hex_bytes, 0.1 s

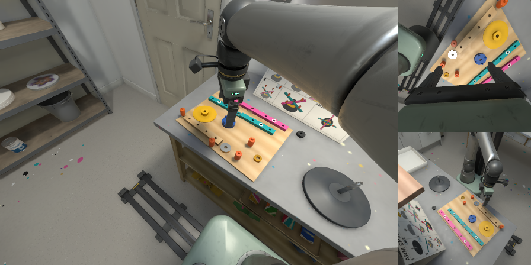R 82 313 345, 3 100 8, -7 -8 99, 110. Base. Camera 492, 0 78 62, 100 0 0

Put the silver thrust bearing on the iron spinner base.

7DB7AA85080D845972000800800800
